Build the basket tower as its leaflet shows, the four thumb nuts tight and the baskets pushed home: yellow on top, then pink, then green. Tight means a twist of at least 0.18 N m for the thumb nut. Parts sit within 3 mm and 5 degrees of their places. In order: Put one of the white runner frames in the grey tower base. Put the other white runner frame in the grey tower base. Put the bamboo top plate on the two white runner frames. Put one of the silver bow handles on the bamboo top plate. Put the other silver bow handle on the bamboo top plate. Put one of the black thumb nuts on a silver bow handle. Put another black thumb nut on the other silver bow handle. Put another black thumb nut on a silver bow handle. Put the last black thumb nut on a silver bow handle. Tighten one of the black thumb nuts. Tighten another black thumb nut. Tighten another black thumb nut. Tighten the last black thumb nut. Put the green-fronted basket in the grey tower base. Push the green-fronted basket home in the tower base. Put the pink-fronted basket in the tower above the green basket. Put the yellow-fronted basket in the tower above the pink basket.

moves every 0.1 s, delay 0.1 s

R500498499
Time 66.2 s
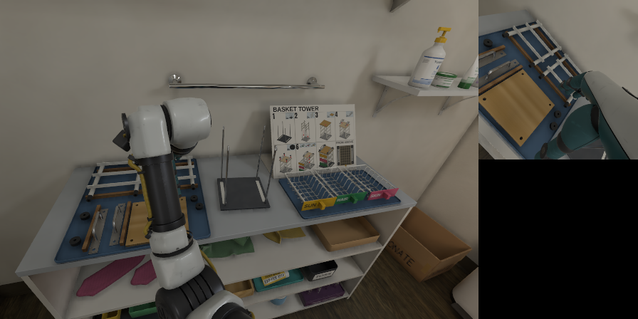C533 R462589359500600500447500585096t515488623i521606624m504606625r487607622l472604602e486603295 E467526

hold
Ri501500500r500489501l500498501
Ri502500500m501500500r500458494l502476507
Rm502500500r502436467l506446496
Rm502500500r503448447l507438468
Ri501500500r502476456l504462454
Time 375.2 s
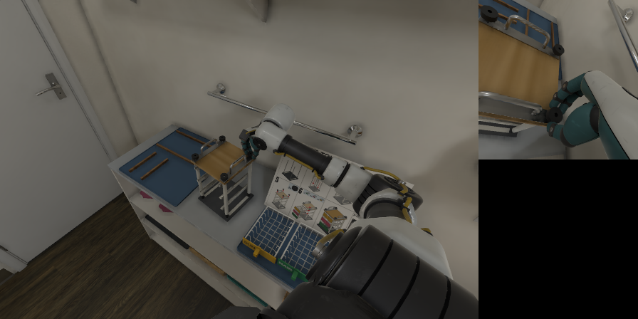C543 R508633400500600500456500590017t514530624i524563625m506563625r490541558l479540552e573595318 E457543

R499498500500555499500t503512497i499494499r500501499
R498498499500540499500t501505499i499498500m500499500
R498498499500517499500t499500500i500501500m500502500r500499500
R500498500500485499500t500497500i500503500m500503500r500499501l500499501
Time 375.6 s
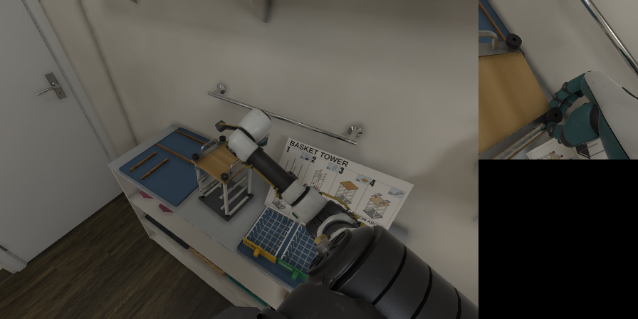C543 R509633400499600501517499599018t513530624i524563626m506563625r490542557l478541552e551615315 E457543

R500498500499460499500t501496500i500505500m500504500
R501498499499449499500i500504500
R500498498499448500500m500502500
R499498498500452501500m500501500r500500502l501500502
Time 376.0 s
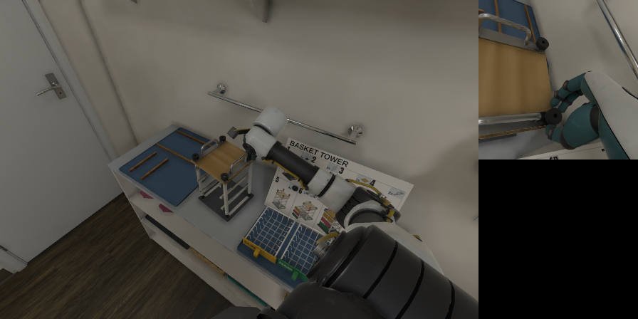C543 R509633400501600500465500594027t514525625i524568626m506567625r490540558l478540553e565604316 E457543

R498498499500456501500t501500500m500501500r500500504l501499504
R498498499500459501500t501502500i500498500m501499500r500500508l501499507
R499498500500460501500t501506500i500494500m501495500
R500498500500460500500l500500503
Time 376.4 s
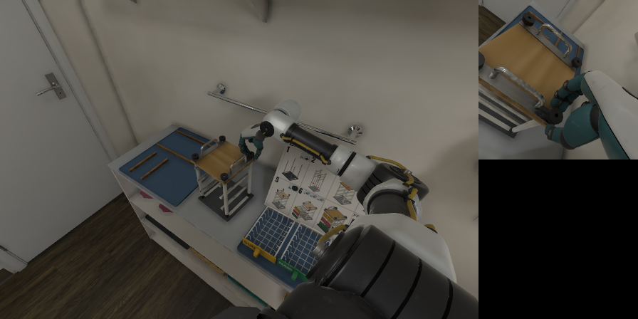C543 R508633400500600500417500556026t515526624i524567626m506567625r490540564l479539558e574590320 E457543

R499498499499460500500t500503500i500497500m500498500
R498498498499472501500t500504499i499497499m500499499r500500499
R498498498500487501500t500510497i499495498m499497498r500500497l500500498
Rt500515495i499494497m499495497l501500497
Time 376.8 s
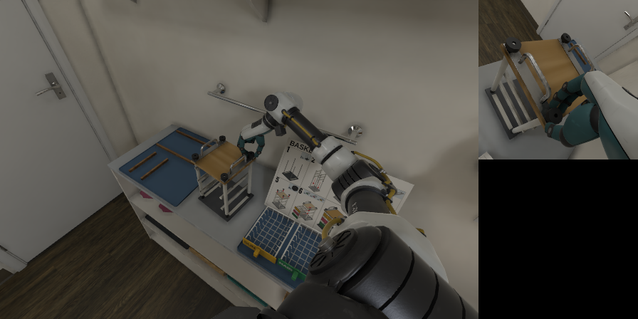C543 R509633400499600500401500514020t516528625i524563626m507564625r490540566l479539559e564593326 E457543

R500498499500502499500i499495498r500500497
R500498499500514499500t500515495i499493498m500494498r500500497l501501497
R499498499501529499500t500514496
R500498499501538500500r500500497l500500498
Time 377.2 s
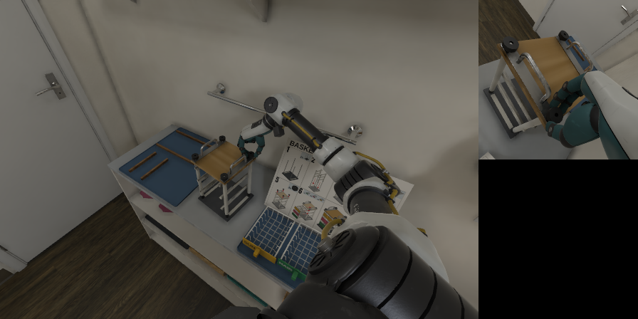C543 R509634400501600499403501525018t515530624i524563625m506563624r490540562l479539556e565593325 E457543

R499498499501540501500t500514496r500500497l500500498
R499498500500540501500
R499498500500540500500r500501497l500501498
R499498500500545500500
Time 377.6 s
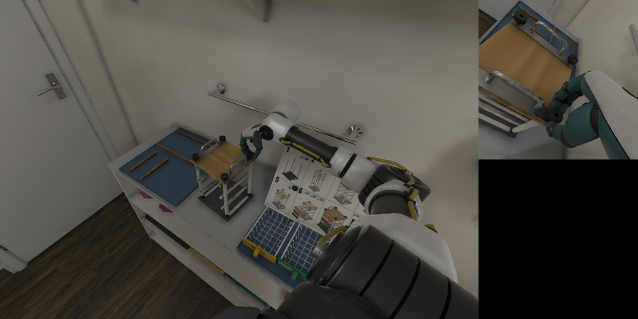C543 R509634400500600500431500573018t515530624i524563625m506563625r490540559l479540553e575590320 E457543

R499498500500550500500
R499498500501554500500i499494499r500501499l500501499
R499498500500554499500
R499498500500537499500
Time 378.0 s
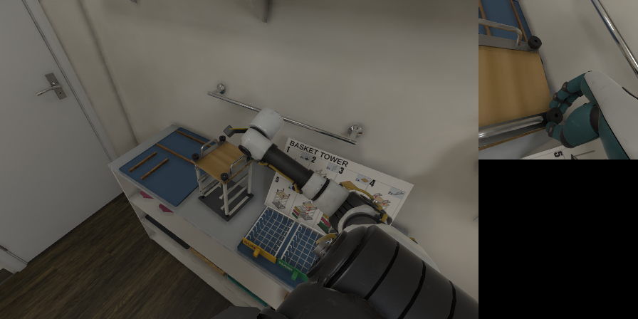C543 R508634400499600501495499600018t515530624i524562625m506563625r490541557l478541552e562607315 E457543

R499498499500516499500i499495498r499501499l500501499
R501498499
R501498499499500499500
hold
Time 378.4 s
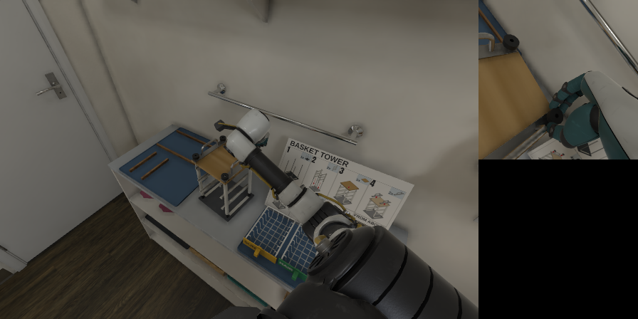C543 R509634400499600501519499598018t514529624i524562625m506563625r490542556l478542551e549616314 E457543

hold
Rt501508498i500498499m500497499
R501498499500495500500t500501500i500499500m500499500
R501498500500476500500t500498500i500502500m500502500
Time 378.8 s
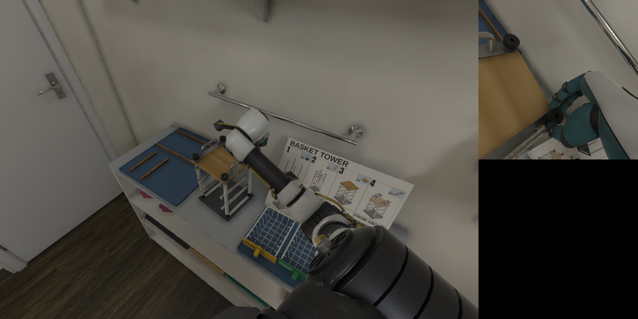C543 R509634400500600500518500598018t514529624i524562625m506563625r490542556l478542551e548616314 E457543

R501498499500457500500t500497500i500504500m500504500
R501498498500447500500
R500498497499448500500
R498498498499453500500i500502500r500499502l500499501
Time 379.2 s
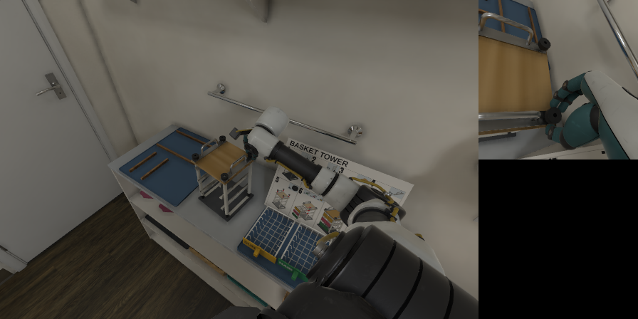C543 R509634400501600501461500592026t514526624i524566625m506567625r490542556l478542551e567603316 E457543

R497498499500458501500
R498498499500460501500t501503500i500499500m500499500r500498506l501498506
R500498499499460501500t501506500i500497500m500496500r500499509l501498508
R500498500499459500500
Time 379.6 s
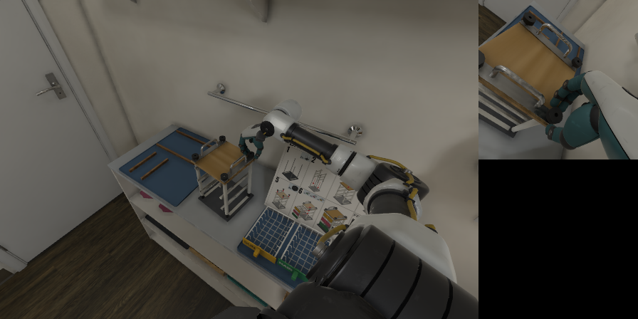C543 R509634400501600500417501555025t514527624i524566625m506567625r490541560l478540554e574590320 E457543

R499498499500460501500i500501500m500496500
R498498498500473501500i499499500m500500499
Rt500507498i499497499m500498499r500500498l501500498
Rt500511497i499495499m500497499r500500497
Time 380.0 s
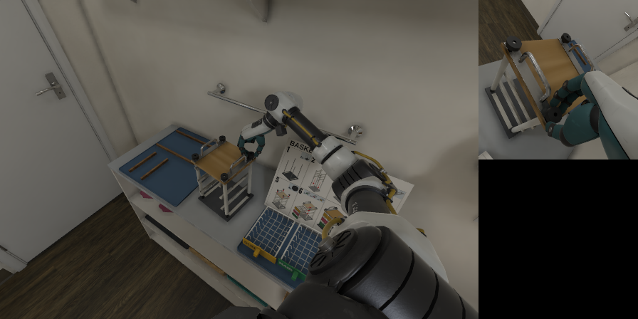C543 R509633400500600500401500513021t515529625i524566625m506564625r490540566l478539560e564593325 E457543

R500498498500502500500t501512496i499495499m500496499l501500497
R500498498500515500500t500509497i500496499m500497499r500500497l501500497
R500498498500529499500t501511497m500496498r500500497
R499498498500537499500t501508498i500497499m500497499l500500498
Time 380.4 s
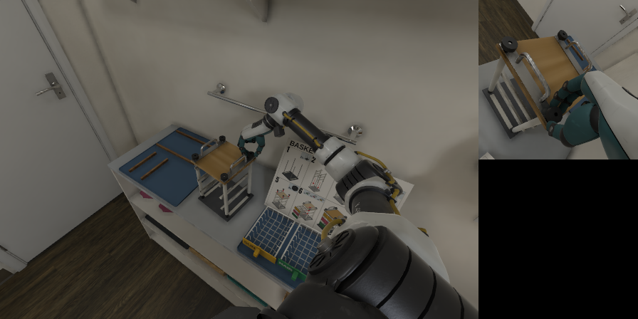C543 R509633400500600500404500526018t514531624i524565625m506564625r490540562l479539556e565593325 E457543

R499498499501539500500i499497499r500500497l500500498
R498498499501539501500t502508498l500500498
R498498499501541501500t502510497i499496499m500496498r500501497l500501498
R498499499500546500500t502511497i499495499m500495498l500501498
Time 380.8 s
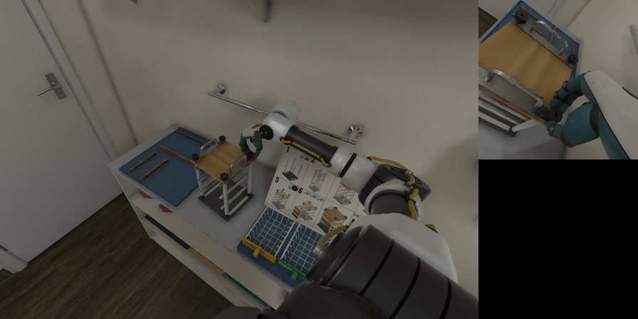C543 R509633400500600500431500573018t514531624i524565625m506564625r490540559l479539553e575590320 E457543

R499498500500550500500t502512496r500501498
R499498500500553500500t502513496i499494498m500494498r500501498l500501499
R499498500500553500500t502511497i499495499m500496499r500501499
R498498500500537499500t501504499i499498500m500499500
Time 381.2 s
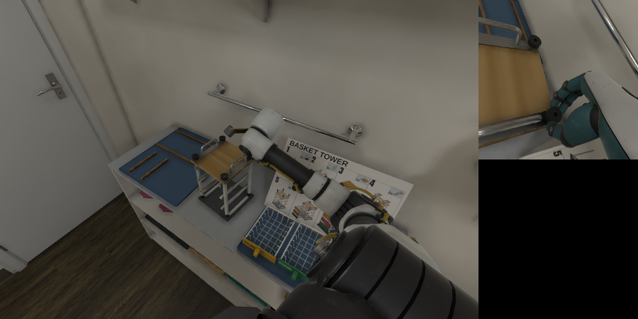C543 R509633400499600500495500600018t514531624i524564625m506563624r490541557l478541552e563607316 E457543

R498498500500514499500t500499500i500501500m500502500r500499501l500499501
R500498500500483499500t501498500i500504500m500504500
R501499499500458499500t501499500
R501499498499448499500i500501500
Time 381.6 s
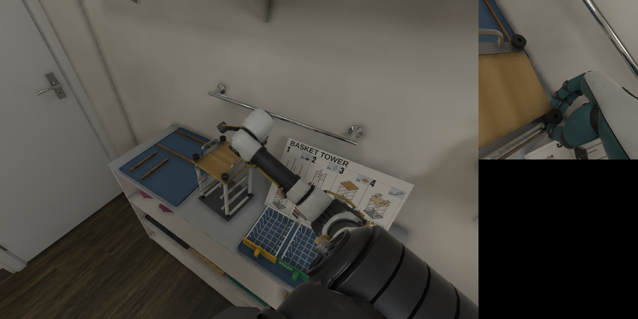C543 R509633400500600501499499600024t514527624i524566625m506565624r490541558l478540552e554613315 E457543

R500498498499448500500
R498497499499452501500t500499500i500499500r500500501
R498498499500457501500i500501500m500501500r500500503l501499504
R498498499500460501500t501501500m500500501r500499504
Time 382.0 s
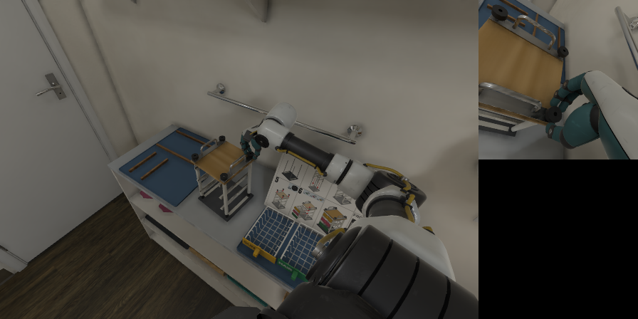C543 R509634400501600500436500576024t514527624i524567625m506567625r490541558l478540553e573594318 E457543

R499498500499460500500t501505500m500496500r500500507l501499506
R499498500499460500500i500501500m500496500
R499498499500460501500t500504500m500495500l500500503
R498498498500471501500t500502499i500499500m500500499
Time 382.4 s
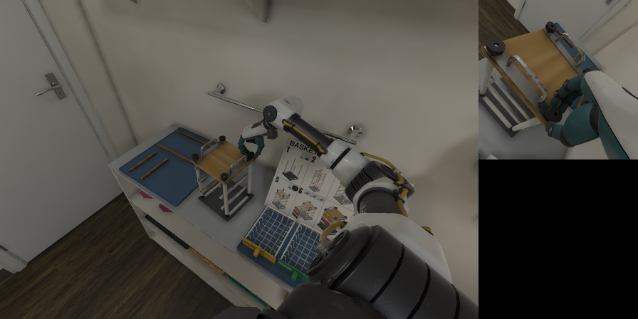C543 R509634400501600500405501531021t515530624i524568625m506564625r490540565l479539559e569591323 E457543

Rt500507498i499496500m500498499r500500498l500501498
Rt501512496i499494499m500497498r500500497l501500497
R500498498500502500500t501514496m500496499l501501497
R500498498500514500500t501512496r500500497l501501497
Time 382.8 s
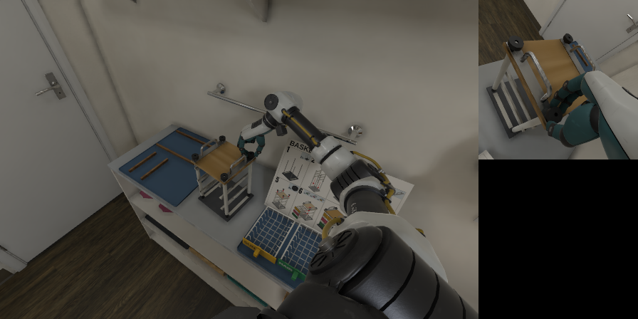C543 R509634400500600500401500513019t515531624i523566625m506563624r490540563l479539557e563593326 E457543

R500498499500528500500t501513496i499495498m500494498r500500497
R499498498500537500500t501511497i499496499m500495498l500500498
R499498498501539500500t501508498i500497499m500496499r500500497l500500498
R498498499501540500500t502509498l500500498
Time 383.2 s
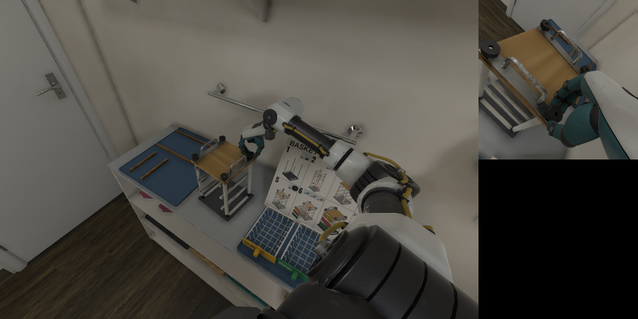C543 R509634400500600500413500550018t514532624i523566625m506563625r490540560l479540554e571590322 E457543

R498498499500541500500t503510497i499496499m500495498r500501497l500501498
R498498499500545500500t503512497i499495499l500501498
R498498499500549500500t503513496m499494498
R498498500501554500500r499501499l500501499
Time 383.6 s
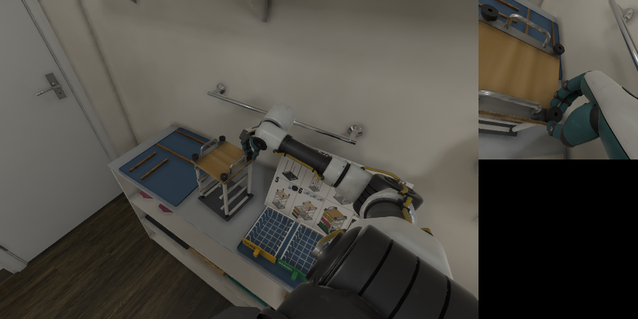C543 R509634400500600500457500590018t514531624i524565625m507563625r490541557l479541552e573595318 E457543

R499498500501555500500i499495499
R498498500500539499500m500496499r499501499
R498498500500519499500
hold
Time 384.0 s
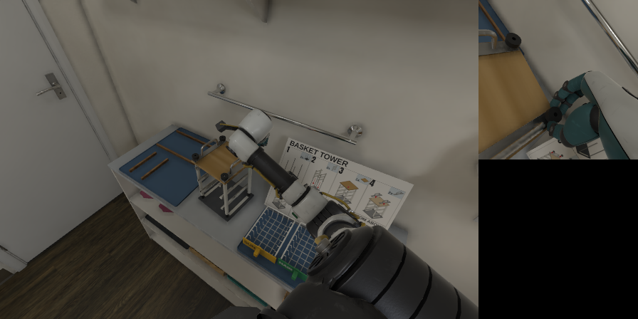C543 R509634400499600500517500599017t514531624i523565625m506562625r490542556l478542551e551615315 E457543

hold
R500498499500500500500
Rt504514496r500501500
hold
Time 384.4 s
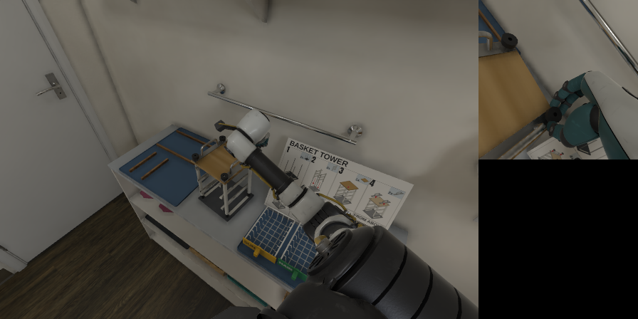C543 R509634400499600501519499598017t514531624i523565625m506562625r490542556l478542551e549615314 E457543

hold
R499498499500500500500
hold
hold
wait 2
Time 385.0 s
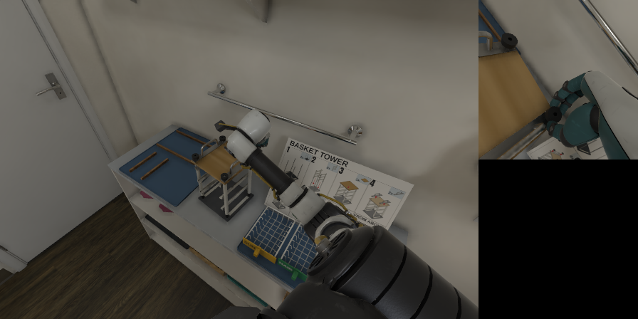C543 R509634400499600501519499598017t514531624i523565625m506562625r490543556l478542551e550615314 E457543

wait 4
R499498500500499499500t503509498i500497499m500498499
R499498501499495499500t501502500i500499500m500499500
R499498501499476499500t500499500i500502500m500502500
R499498500500457500500t500497500i500504500m500504500
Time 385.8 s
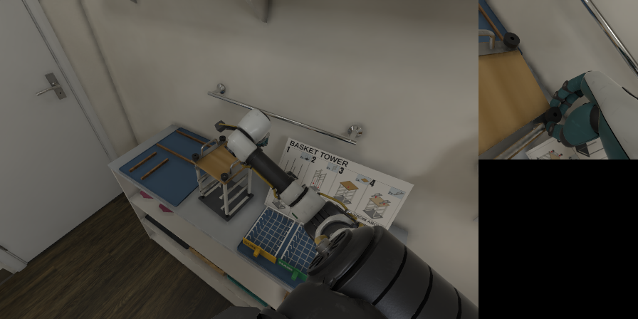C543 R509634400500600500513500599019t515530624i524565625m506562625r490543556l478542551e550615314 E457543

R499498499500449500500
R500498498499448500500i500501500
R499498498500452501500i500499500
R498498499500457501500t500499500m500502500r500498502l500499501
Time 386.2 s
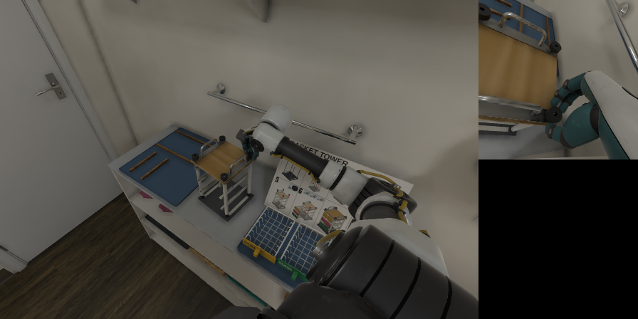C543 R509634400501600500446501584024t515527624i524568625m506566625r490543556l478542551e571598317 E457543

R498498499500461501500t500502500m501499500r500497510l501498507
R499498500500461501500t500505500i500497500m501496500l501497508
R500498500500461500500i500497500
R499498499500462500500t500499500i500497500m500501500
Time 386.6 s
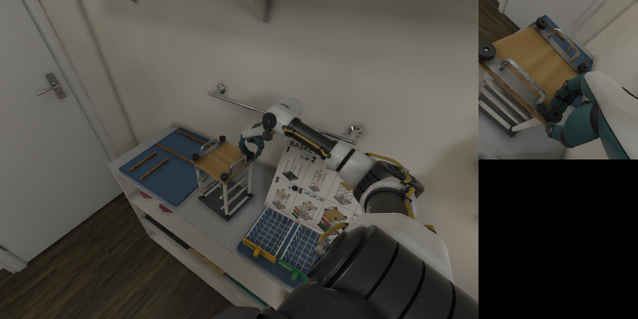C543 R509634400500600500410500543021t515529624i524566625m507565625r490540565l479539558e573590322 E457543

R498498498500472501500t500501500i500501500m500499500
Rt501507498i499498499m499497499r500501499l500501499
Rt501514496i499496499m499494498r500500497l501500498
R500498497500502499500t501515496i499494499m499494498l501500497
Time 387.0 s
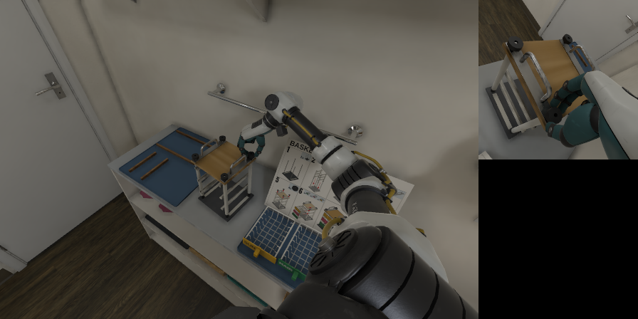C543 R509634400499600500401499513020t515530624i523565625m506563625r490540566l479539559e563593326 E457543

R500498498500514499500m500494498r500500497l501500497
R500498499500528500500r500500497
R500498498500537500500r500500497l500500498
R499498498500539500500r500500497l500500498
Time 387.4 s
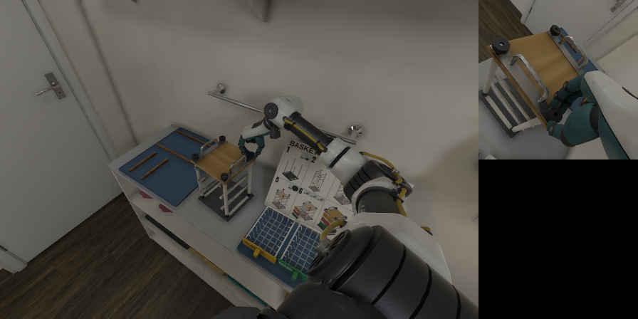C543 R509634400500600500407500538017t514531624i523565625m506563625r490540562l479539555e569591323 E457543

R498499498500539500500i499494498l500501498
R498499499501540500500t503512496r500501497l500501498
R499499499501544500500
R499498499501550500500
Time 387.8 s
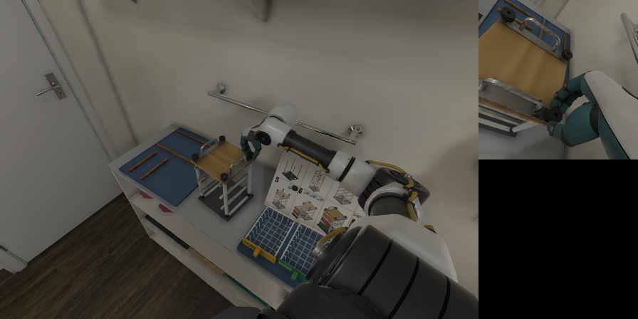C543 R509634400500600500442500581017t514531624i523565625m506563625r490540559l479540553e574592319 E457543

R499498500500554500500r500501498l500501499
R499498500500555500500t502511497i499495499m500495498r500501499
R498498499500539499500t501505499i500498500m500498500
R498498499500516498500t499500500i500501500m500501500r500499501l500499501
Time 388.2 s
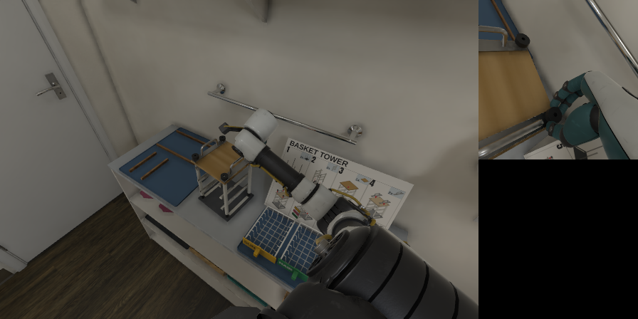C543 R509634400499600500510500599018t515531624i523564625m506562625r490541557l478541552e557612315 E457543

R500498500500486499500t500498500i500503500m500503500
R501499499500461499500t501498500i500504500m500504500
R501499498500448499500i500502500m500503500
R500498498499447500500i500499500
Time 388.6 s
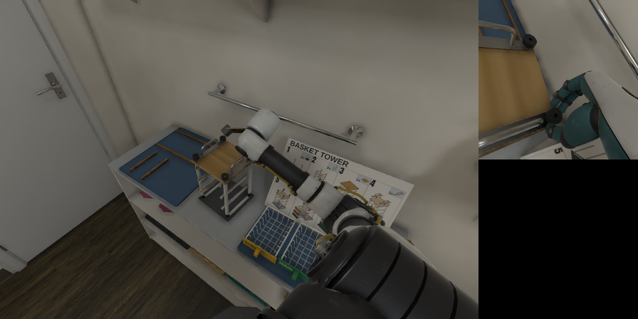C543 R509634400501600501483500599024t515528624i523568625m506566625r490540558l478540553e560610315 E457543

R499497498499452501500
R498497499500457501500t500498500i500499500m500501500r500500503l501500502
R498498500500460500500i500501500l500500503
R499498500500460500500t500505500m500495500r500500507l501499507
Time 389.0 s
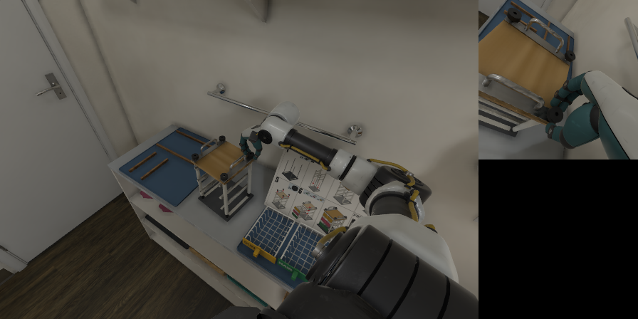C543 R509634399501600500427501568025t515527624i523567625m506567625r490540560l478540554e575591319 E457543

R499498500500460501500t500505500m500495500r500500506
R500498500500460501500m500495500
R499498498500471501500t500502499i500499500m500499499r500500501l500500501
R498498498500486500500t501508497i500496499m500497498r500500498l500501498
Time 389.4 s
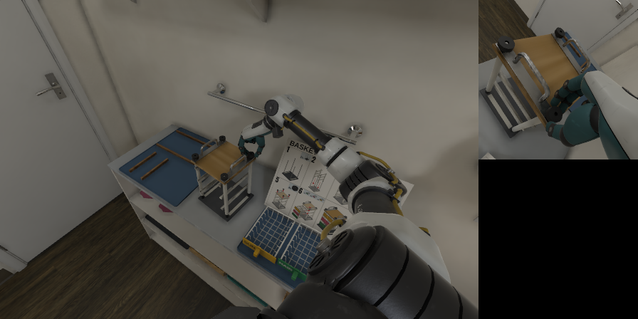C543 R509634400500600500402500520021t515530625i523568625m506564626r490540566l479539560e567592324 E457543

Rt501511497i500494499m500497498r500500497l501500497
Rt501506498i500498499m500499499r500500497l501500497
R499498498500511500500t500507498i500499500m500498499r500500497l501500497
R500498498500526500500t501508498i500498500m500497499r500500497
